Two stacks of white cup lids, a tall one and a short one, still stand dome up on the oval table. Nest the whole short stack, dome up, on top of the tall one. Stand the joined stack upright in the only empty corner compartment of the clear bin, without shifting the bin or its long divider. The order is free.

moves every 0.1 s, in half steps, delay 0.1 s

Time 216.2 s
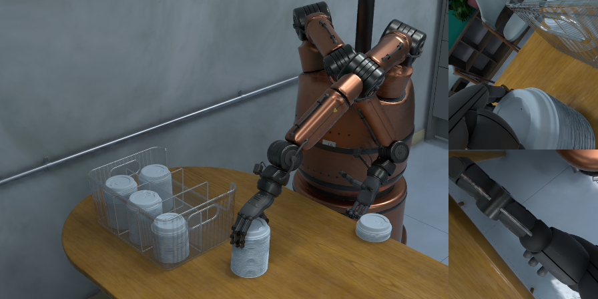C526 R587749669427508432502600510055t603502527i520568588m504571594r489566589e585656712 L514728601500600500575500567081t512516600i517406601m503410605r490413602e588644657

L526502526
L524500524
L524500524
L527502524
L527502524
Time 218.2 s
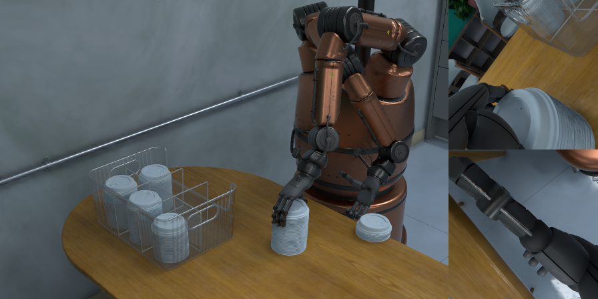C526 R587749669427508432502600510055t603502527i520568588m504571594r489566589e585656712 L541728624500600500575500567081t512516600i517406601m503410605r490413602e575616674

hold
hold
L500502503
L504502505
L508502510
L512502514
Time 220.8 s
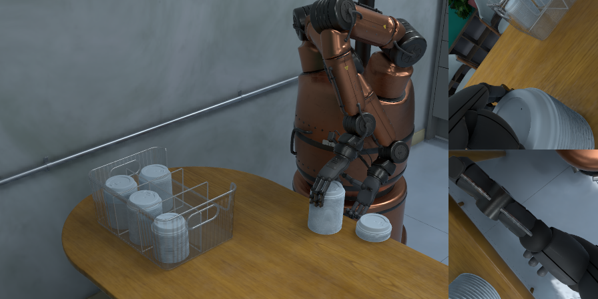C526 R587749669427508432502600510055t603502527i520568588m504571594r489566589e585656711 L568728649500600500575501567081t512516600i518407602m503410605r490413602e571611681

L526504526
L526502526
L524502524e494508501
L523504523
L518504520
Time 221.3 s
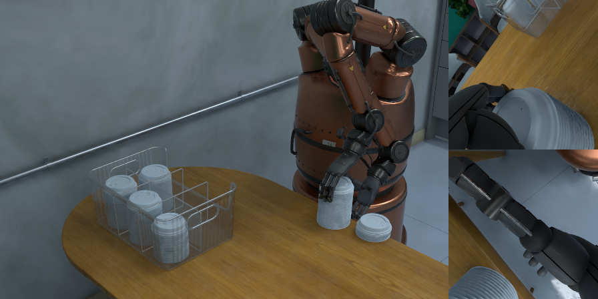C526 R587749669427508432502600510055t603502527i520568588m504571594r489566589e585656711 L575728655500600500574500567081t512516600i518407602m503410605r490413602e570612681

L514502515
L509502511
L504502508
L502504504t501499501i499502501
hold
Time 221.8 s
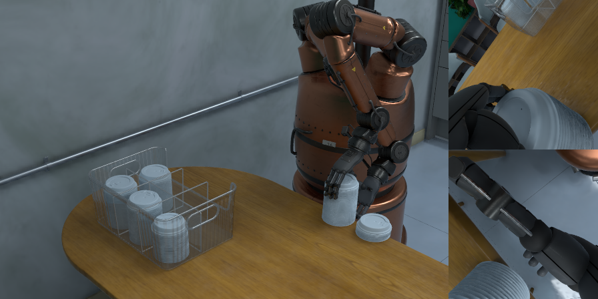C526 R587749669427508432502600510055t603502527i520568588m504571594r489566589e585656711 L579728659500600500575501567081t512516600i518407602m503410605r490413602e570614680

hold
L500502503
L502502504
L504502505
L504502505
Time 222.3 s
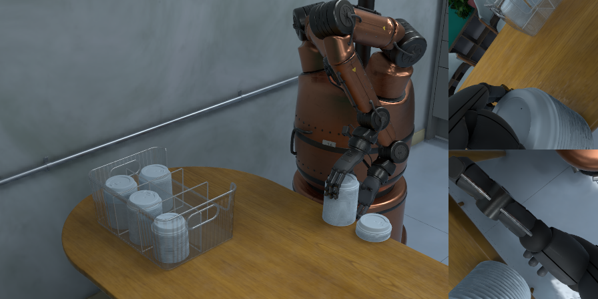C526 R587749669427508432503600510055t603502527i520568588m504571594r489566589e585656711 L579729659500600500575501567081t513516600i518406601m503410605r490413602e570614680

L503502502
L503502502
Lt499499500
hold
L498502499
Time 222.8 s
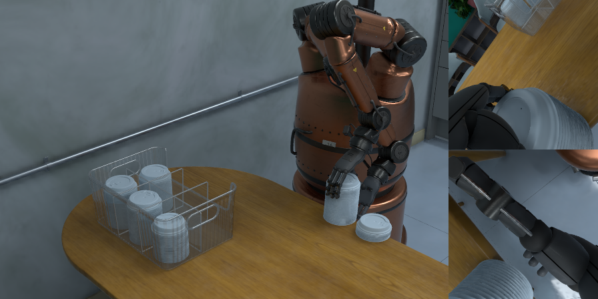C526 R587749669427508432502600510055t603502527i520568588m504571594r489566589e585656711 L580729660500600500575500567081t513516600i518406601m503410605r490413602e570614680

L497502498
L495502497
L493502495
L495500494
L496500495
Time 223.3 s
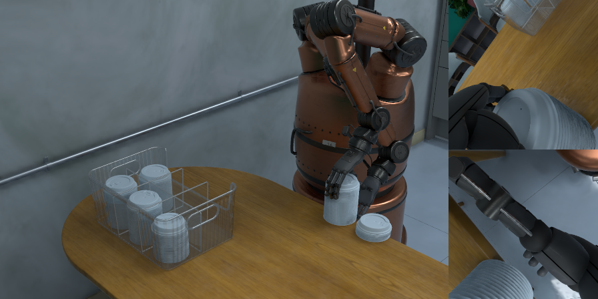C526 R587749669427508432502600510055t603501527i520568588m504571594r489566589e585656711 L579729659500600500575500567081t512516600i518406602m503410605r490413602e571614680

hold
L498500499
hold
L498502499
hold
hold
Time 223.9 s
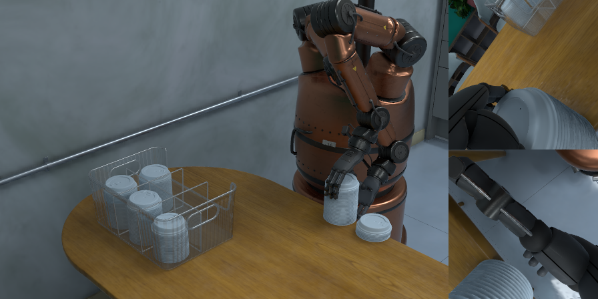C526 R587749669427508432502600510055t603501527i520568588m504571594r489566589e585656711 L579728658500600500575500567081t512516600i518406601m503410605r490413602e571613680

Li500502501
Lt500499500i500501500
Lt500501499i500499499m500499500r500499500
Lt500504498i500497498m500496499r500496500
Lt502506497i500495497m500494497r500494499
Lt499508495i500493495m500489493r500488494
Lt497507495i500493495r500489493
Lt498505495i500497498r500491494
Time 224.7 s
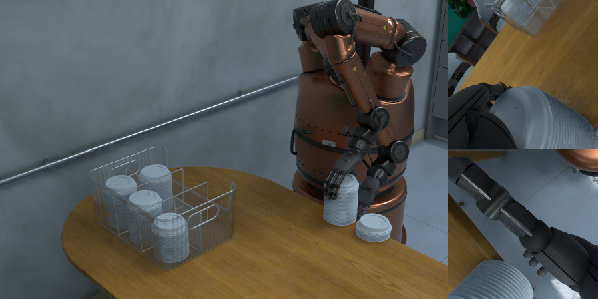C526 R587749669427508432502600510055t603501527i520568588m504571594r489566589e585656711 L579728658500600500575500567081t513522597i518401598m503404602r489406600e571613680

L500500500i500501501r500496497
hold
Lt501500500
Lt501499501
Lt501498502
Lt501497503
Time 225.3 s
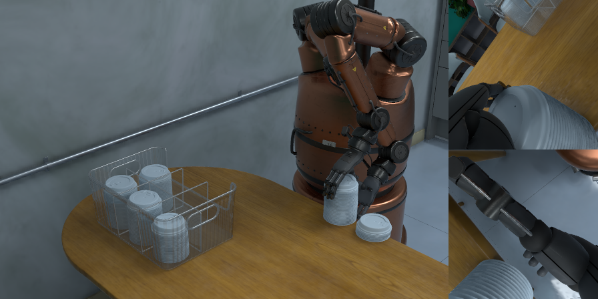C526 R587749669427508432502600510055t603501527i520568588m504571594r489566589e585656711 L579729658500600500575500567081t512527592i518399597m503398598r489398595e571613680

hold
Lt501497502
Lt501500500i500501501m500501501r500500501
Lt500499501i500502501m500502501
R496500495 L500498500500508500500t500499501
R491502489 L500498500500516500500i500503502m500502501r500508504
R488502486 L502496501500524500500t500498501r500508504e505502493
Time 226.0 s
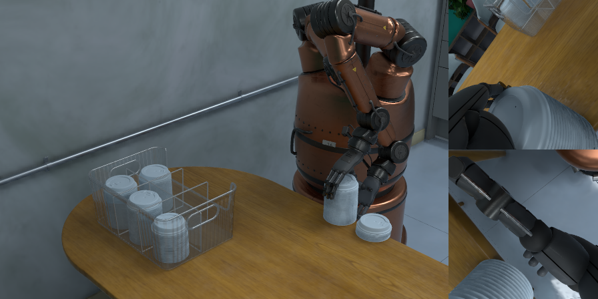C526 R587749669427508432503600510055t603501527i520568588m504571594r489566589e584656711 L579728658500600500576500565081t513524596i518400598m503400599r489398595e571613679

R488502486 L500494503500532500500i500503502m500502501r500507504
R488502486 L500494503500536500500t500498501m500502502r500504503
R489502488 L502494501500536500500i500498498m500498499r500494496
R493502493 L502494501500536500500r500492495e506500492
L502494501500536500500t500502499i500496498m500497498
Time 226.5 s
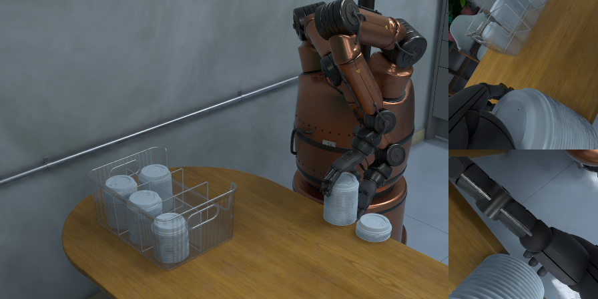C526 R584749665427508432502600510055t603501527i520568588m504571594r489566589e583657711 L579727659500600500590500543081t513521597i518403600m503402600r490406600e573613677

L499494502500536500500
L500494500500536500500
L502496501502528501500
L502496501500520500500e500504500
L500498500500510500500
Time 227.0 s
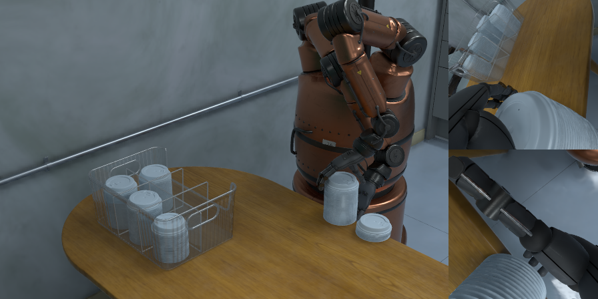C526 R583750665427508432503600510055t603501527i520568588m504571594r489566589e582657711 L579726659500600500600500508081t513523596i518399597m503399598r489398595e575613675

hold
hold
hold
R498500499 Lt500495503i500507504m500505503r500505503
R497500498
R493498495 Li500507504m500505503r500505503
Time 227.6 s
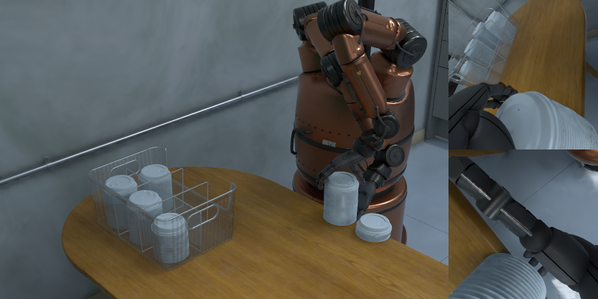C526 R583750664427508432503600510055t603501527i520568588m504571594r489566589e582657711 L579726659500600500600500503081t512522597i518400598m503399599r489399596e575613675

R495498494 Li500506503m500505503r500505503
R496498495 Lt500498501i500505503m500504503r500504503
R495498497 Li500505503m500504503r500505503
R495496497 Lt500498501i500505502m500505502r500505502
R497494498 Lt500501499i500500499m500506501r500506501
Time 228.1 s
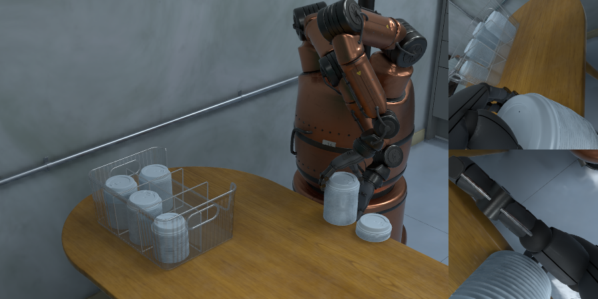C526 R582749663427508433503600510055t603501527i520568588m504571594r489566589e581657711 L579726659500600500600500504081t512517600i518409603m503407604r490407601e575613675

R498490499 Li500499499m500506500r500505501
R498490499 Lm500504500r500506500
R498490499 Lt500501500i500498500m500506501r500506500
R500490500 Lt500499501m500502501r500502500
R500492500 Lt500496502i500501500m500502501
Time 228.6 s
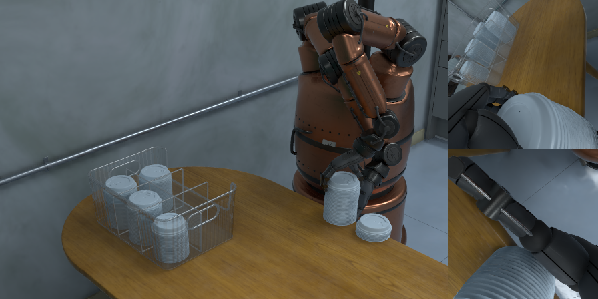C526 R581747663427508432503600510055t603501527i520568588m504571594r489566589e580655711 L579726659500600500600500504081t513518599i518408603m503414605r490416602e575613675

R500496500 Lt500495502
R500498500 Lt500495502i500503501m500503500r500502500
R500498500 Lm500504500
Lr500501500
Lt499498500r500501500
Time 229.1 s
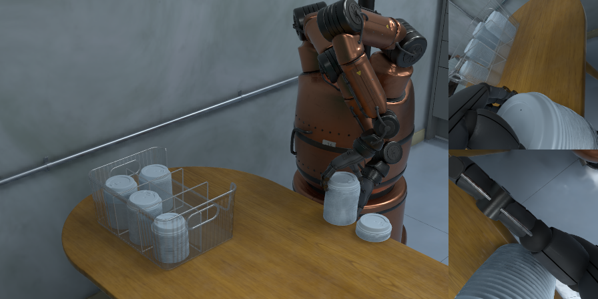C526 R581746663427508432503600510055t603501527i520568588m504571594r489566589e580654711 L579726659500600500600500504081t513516600i518409603m503414605r490416602e575613675

Lt498498500r500502500
hold
R500498500 L500502500
R500496500
R500494500
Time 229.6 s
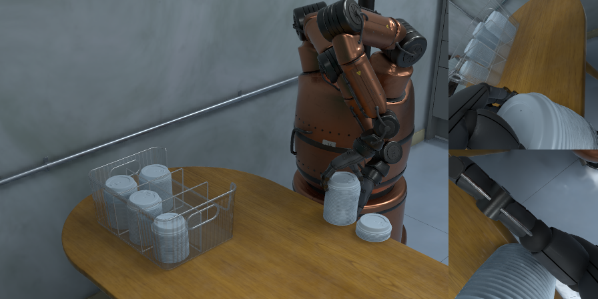C526 R581746663427508432503600510055t603501527i520568588m504571594r489566589e580654711 L579726659500600500600500504081t513516600i518409603m503415605r489417602e575613675

R500494500
R500492500 L500498503
R500492500
R500492500 L500496500
R500492500 L500494500
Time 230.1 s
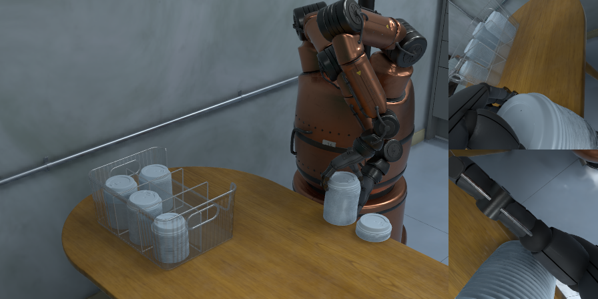C526 R581744662427508432503600510055t603501527i520568588m504571594r489566589e580652710 L579726659500600500600500504081t512516600i518410603m503415605r489417602e575613675

R500490500 L500492500
R499486502 L500488500
R499480502 L502482501
R500476500 L502478501
R500474500 L502476504
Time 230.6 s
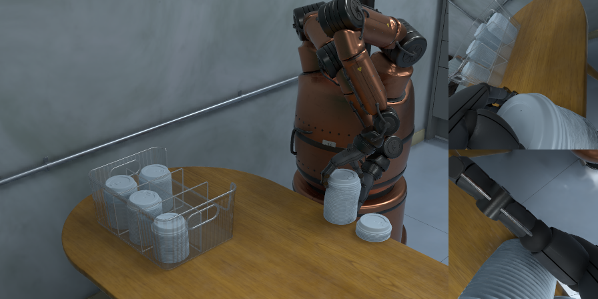C526 R581742663427508432503599510055t603501527i520568588m504571594r489566589e579649710 L579723659500600500600500504081t512516600i518410603m503416605r489417602e576610676

R500472500 L502476504e502478514
R500472500 L502474501e502478514
R500474500 L502474501
R500478500 L502478501
R500484500 L500486500
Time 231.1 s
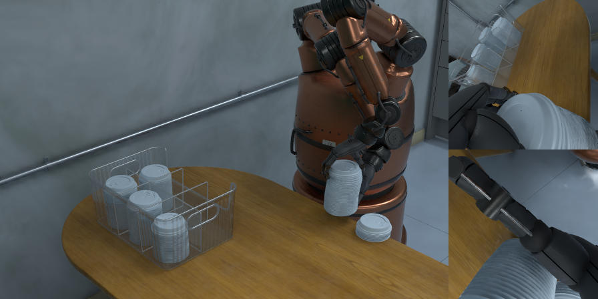C526 R581734663427508432502600510055t603501527i520568588m504571594r489567589e578643710 L579716660500600500600500504081t512516600i518410603m503416605r489417602e577603679

R500490500 L500492500
R500496500
hold
hold
R496496499 L496498499
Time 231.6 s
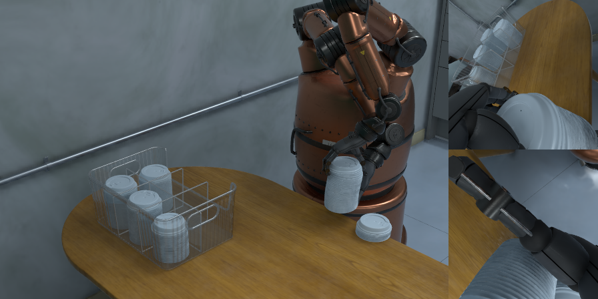C526 R581732663427508432502600510055t603501527i520568588m504571594r489567589e577641710 L580714660500600500600500504081t512516600i518410603m503416605r489417602e578601680

R490492498 L488494499
R478488497501498498500 L478488497t501498501i499501500
R469482495 L469482495
R459474493 L459476493
R448468491 L450470492500498500500e494476537
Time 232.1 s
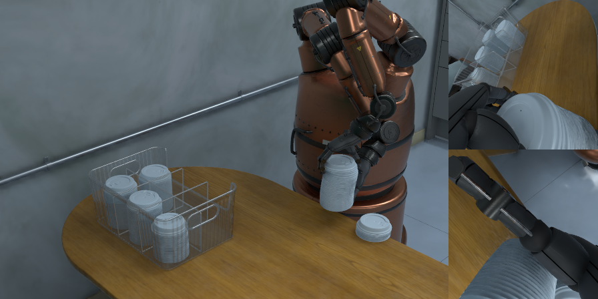C526 R577729662427509432503599510055t603501527i520568588m504571594r489567589e573638710 L575711659500600500600500504081t513516600i517410603m503416605r489417602e578599683

R441466490501498498500e459458506 L444466490e491476540
R436464490 L438464491
R435462491 L435464491500498500500t499497501
R433464495501498498500 L434466493
R428466498 L429468497499498502500
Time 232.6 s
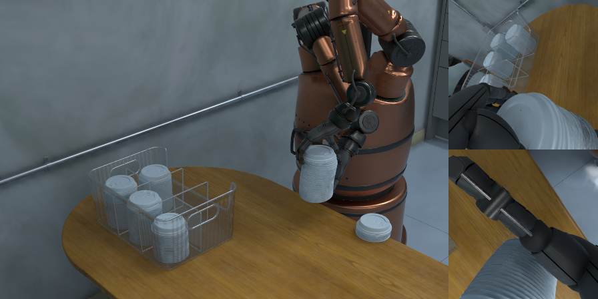C526 R560720659428510431504599511055t603501527i520568588m504571594r489567589e561628712 L559702656500600500600500505081t513516600i517410603m503416605r489417602e577592693

R426468502 L427468500e489492536
R424468503500498500500 L424470503500498500500
R422470507503498500500 L423470505
R422470507 L422472507499498502500t498498501i501501501
R422470507501498498500 L422472507499498502500
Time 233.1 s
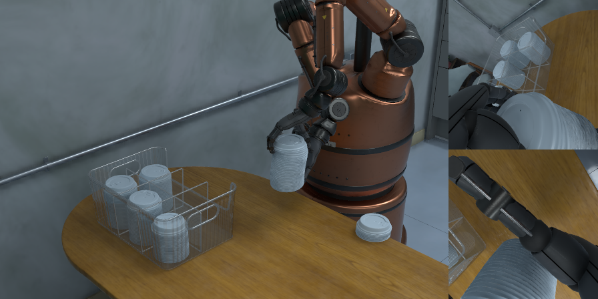C526 R542713659430511430504599512055t603501527i520568588m504571594r489567589e547617718 L541694656500600500600500506081t513516600i517410603m503415605r489417602e575589702

R422472507 L423472505500498500500
R422472504 L423472505500498500500e478512524
R421474498501498498500 L423474498499498502500e473520520
R422476492 L424478491499498502500
R427480483 L427484483
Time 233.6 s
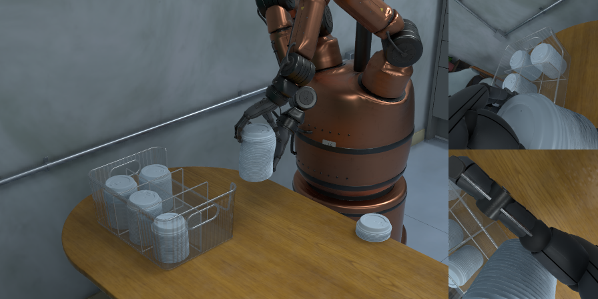C526 R518704660431513429506599513055t603501527i520568588m504571594r489567589e534610726 L517686658500600500600500508081t512516600i518408603m503416605r489417602e570592709

R432486475500498500500 L433488473500498500500
R438490466501498498500r500499500 L441492466t501497501i499504501m501501500
R443494460 L443496460499498502500
R448498456503498500500 L447498453
R452502454 L451500451500498503500
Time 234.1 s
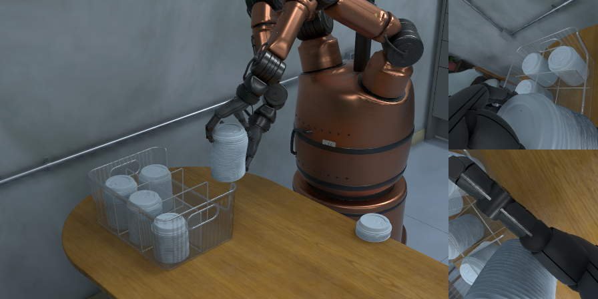C526 R501701654432514428506599514055t603501527i520568588m504571594r489567589e528612729 L500683651501600500600499510081t512516600i518409603m503415605r489417602e562603705

R454502453 L456502452i500501500m500502500
R459502457500498500500 L459502454499498502500
R466500464 L466502462
R473500472 L472500471499498502500
R482500480501500498500 L481500482
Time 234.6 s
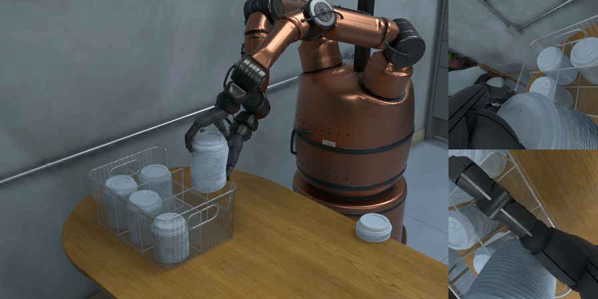C526 R487702640433515427506599515055t603501527i520568588m504571594r489567589e527621726 L487684638500600500599500511081t513516600i517410603m504415605r489417602e559619694

R488500489 L490500490
hold
L498498499500500500500
Rr500499500
hold
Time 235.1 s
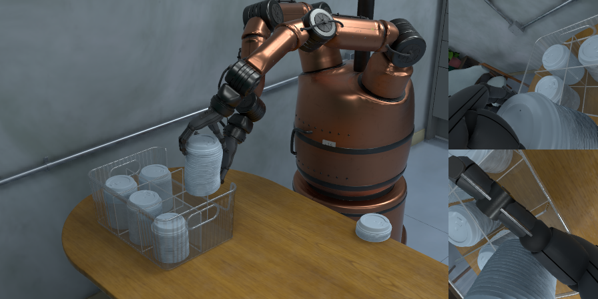C526 R484702637434516427507599515055t603501527i520568588m504571594r488567589e527624725 L484684635500600500599500512081t513516600i517410603m504415605r489417602e559624690

hold
R500502500 L502504501t498498500i501501501m499502500
R501508498 L500508500
R501516498 L499516502
R498524499501500498500e505516493 L500526503
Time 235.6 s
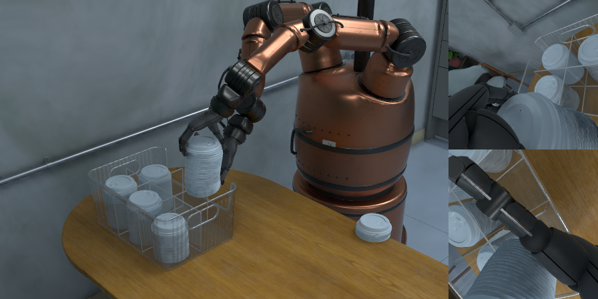C526 R484703637434516427507599515055t603501527i520568588m504571594r488567590e527625724 L484685635500600500599500512081t513516600i518409603m503415605r489417602e559625690

R497532498 L501534506
R500538497501500498500 L499538504
R497538498501500498500 L500540503
R497536498502500497500 L500538503t501498501
R498530499 L500530503
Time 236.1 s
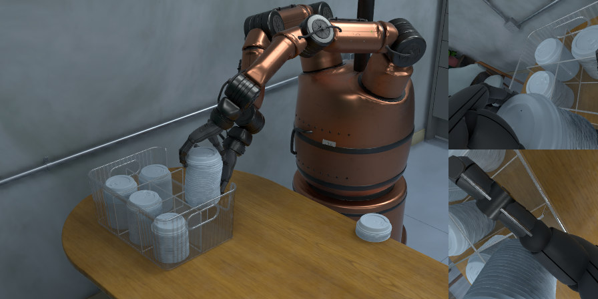C526 R484713636434518427508598517055t603501527i520568588m504571594r488567590e527633722 L484694636500600500599500512081t512516600i518409603m503415605r489417602e558628690

R498524499 L500524503
R497518498 L503522502
R498518499503500500500 L502520501
R500518497 L502518501
R498518496r500499500 L502520501
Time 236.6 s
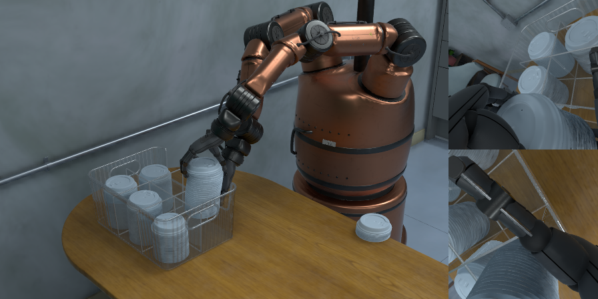C526 R483720636434520428509598518055t603501527i520568588m504571594r488567590e527640721 L484702636500600500599500512081t513516600i518409604m502415605r489417602e558632689

R497516498 L502520501
R497518498501500498500 L502518501
R497512498 L502514501t499498501i499502501m501502501
R498508499 L502510501
R500502500
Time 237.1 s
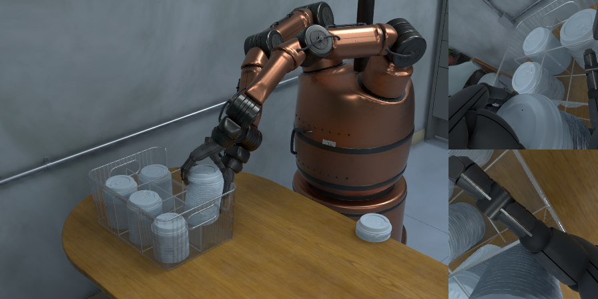C526 R483725635434521428510598519055t603501527i520568588m504571594r488567590e528646721 L484706636500600500599500512081t513516600i518409604m503415605r489417602e558635689

hold
hold
L502500501
L503500502t500499500i500501500m500501500r500501500
L503500502t500501499i500499499m500499500r500499500
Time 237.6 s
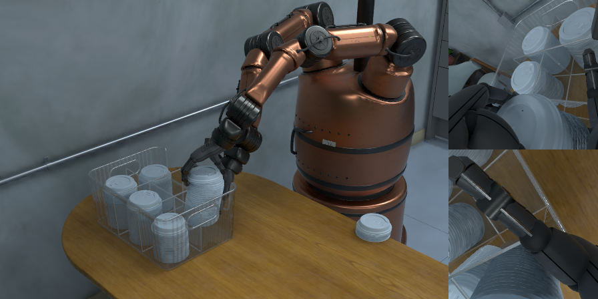C526 R482726635434521428510598519055t603501527i520568588m504571594r488568590e528647721 L484707636500600500599500512081t512516600i518409603m503415606r489417602e558635689

L504500501t498503498i500497498m500496500r500496500
Rr500499500 Lt502505497i500494496m500494499r500494500
hold
Lt504503499
Lt503498502
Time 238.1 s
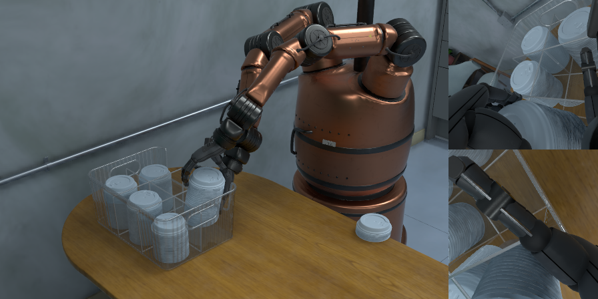C526 R482726635434521428510598519055t603501527i520568588m504571594r488568590e528646721 L485707636500600500599500512081t513522597i518407603m503410605r489411602e558634689

Lt500496502i500497498
Lt497497501i500497498
R500500500 Lt495498500i500497498
L500496500t498500500i500497498
Li500497498
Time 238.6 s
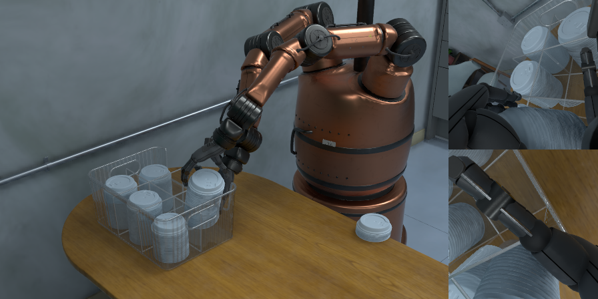C526 R482726635434521428510598519055t603501527i520568588m504571594r488568590e528647721 L485707636500600500599500512081t513519599i518406602m503409605r489411602e558634689

Li500497498
Li500497498
hold
L502500501
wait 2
Ri499499501m500499501r500502500
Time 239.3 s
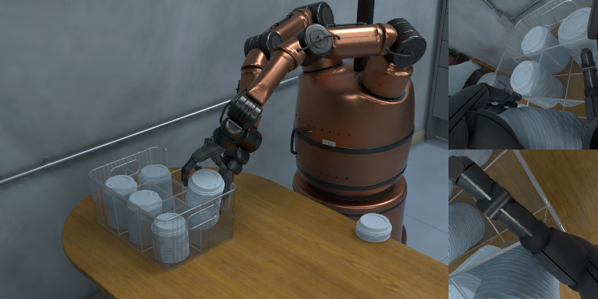C526 R482726635434521428510598519055t603501527i520568588m504571594r488568590e528647721 L485707636500600500599500512081t512519599i517407602m503409605r489410601e558634689

Rr501502500
Rm500502500r501502500 Li501496497r500501500
Ri500500501m500502500r500502500 Li501496497
Ri500502500r499502500 Li500497498
Ri501502500m500502500r499502500 Li500497498
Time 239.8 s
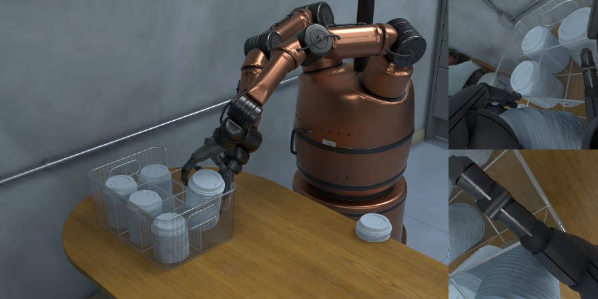C526 R482726635434521428510598519056t603501527i519567590m504572594r489571590e528647721 L485707636500600500599500512081t512519599i518406602m503409605r489411601e558634689

Ri501502500r499502500 Li500497498
Ri501502500m500502500r500502500
Ri500502500m500502500r500502500
Ri499502500m500502500r501502500
Ri499502500m500502500r501502500
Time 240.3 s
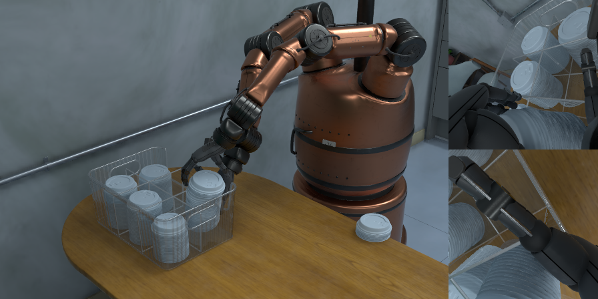C526 R482726635434521428510598519058t603501527i520571590m504574594r488574590e528647721 L485707636500600500599500512081t512519599i518406602m503409605r489411601e558634689

Ri500502500m500502500r501502500
Ri500502500m500502500r500502500 Li500496497m500496498r500496500
Ri500502500m500502500r499502500 Lt500499500i500496497m500494496r500491496
Ri500502500m500502500r499502500 Li500497497m500495497
Ri500502500m500502500r499502500
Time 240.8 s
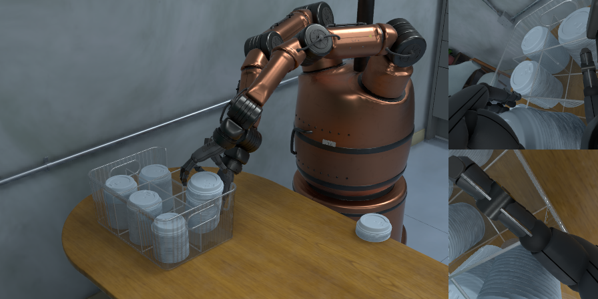C526 R482726635434521428510598519061t603501527i519574590m504577594r489578590e528647721 L485707636500600500599500512081t512519599i517406602m503406603r489407601e558634689

Ri500502500m500502500r499502500
Ri500502500m500502500r499502500 Li500497498m500499500
Ri500502500m500502500r499502500 Li500497498
Ri501502500m500502500r500502500 Li500497498
Ri501502500m500502500r500502500 Li500497498
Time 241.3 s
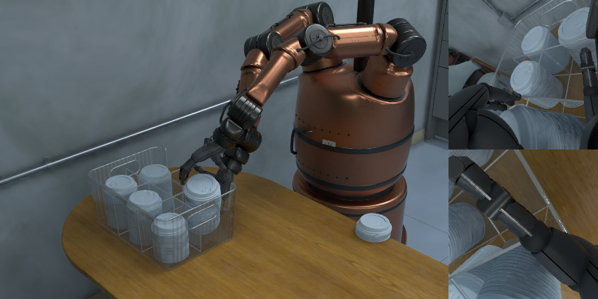C526 R482726635434521428510598519065t603501527i519577590m504580594r487580590e528647721 L485707636500600500599500512081t512518599i517406602m503403601r489402597e558634689

Ri500502500m500502500r501502500
Ri500502500m500502500r501502500
Ri500502500m500502500r501502500
Ri500502500m500502500r500502500
Ri500502500m500502500r499502500
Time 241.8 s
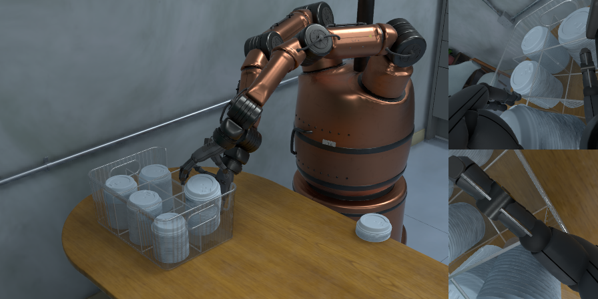C526 R482726635434521428510598519067t603501527i520580590m504583594r489582591e528647721 L485707636500600500599500512081t512518599i517406602m503403601r489402597e558634689

Ri500502500m500502500r499502500
Ri500502500m500502500r499502500
Ri500502500m500502500r499502500
Ri500502500m500502500r499502500
Ri500502500m500502500r499502500
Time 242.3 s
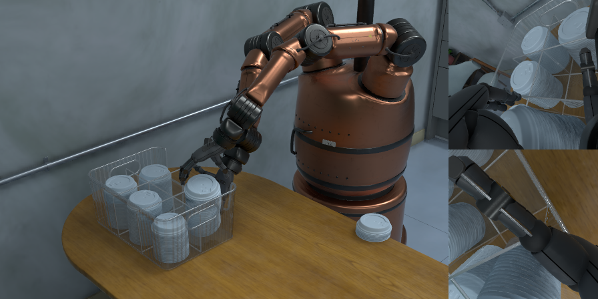C526 R482726635434520428510598519070t603501527i520583590m504585594r488584592e528647721 L485707636500600500599500512081t512518599i517406602m503403601r489402597e558634689

Ri500502500m500502500r499502500
Ri500502500m500502500r500502500
Ri500502500m500502500r500502500
Ri500502500m500502500r500502500
R502496501i500502500m500502500r500502500
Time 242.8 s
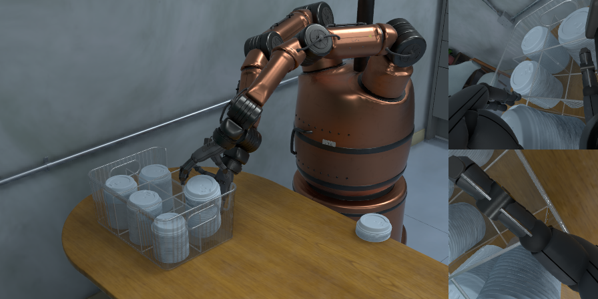C526 R482726635434520428510598519073t603501527i520586590m504588595r487586592e528647721 L485707636500600500599500512081t512518599i517406602m503403601r489402597e558634689

R500492500i500502500m500502500r501502500
R500492500m500502500r501502500
R498492499i500501500m500502500r500502499
Ri500501500m500502500r500502499
Rm500502500r499502499
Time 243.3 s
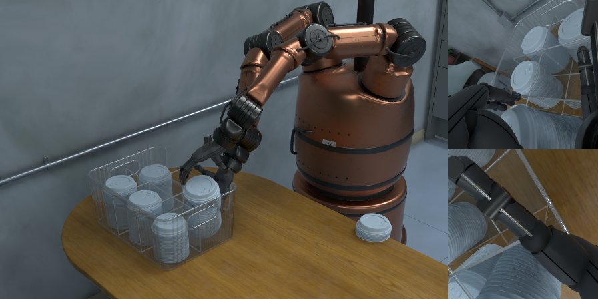C526 R482724635434521428510598519076t603501527i520589590m504590595r488590592e528646721 L485707636500600500599500512081t512518599i517406602m503403601r489402597e558634689

Ri500501500m500502500r498502499
Rr498502499
Rm500501500r499502499
Ri500501500m500501500r500502499
Rr501502499
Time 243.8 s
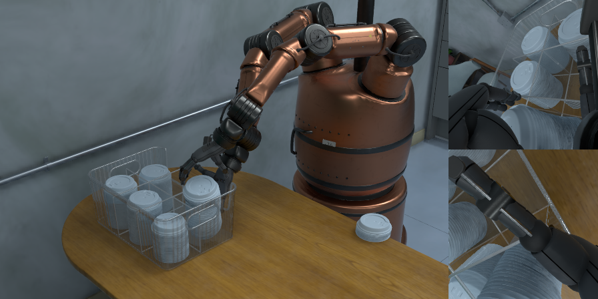C526 R482724635434521428510598519078t603501527i520590590m504593595r486594590e527646721 L485707636500600500599500512081t512518599i517406602m503403601r489402597e558634689

Ri501500500r501502499
Ri501500501m500500501r501502499
R500500500r501502499
Rr500502499 Li500498498
R500498500i500501500m500500501r499502499
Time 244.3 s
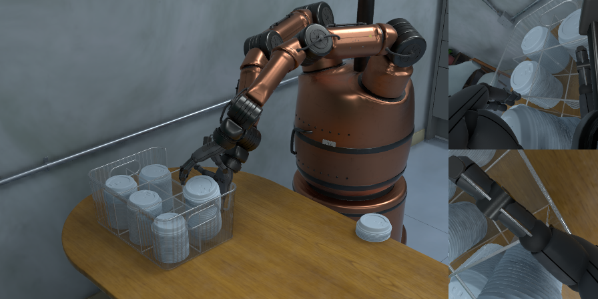C526 R482724634434521428510598519079t603501527i521591591m504595595r488596589e527646721 L485707636500600500599500512081t512518599i517405602m503403601r489402597e558634689

R498498499
Ri499502500r498502499 Li501497498
Rm500501500r499502499 Li501497498
Rr499502499 Li501497498
Ri500501500m500502500r500502499 Li500497498
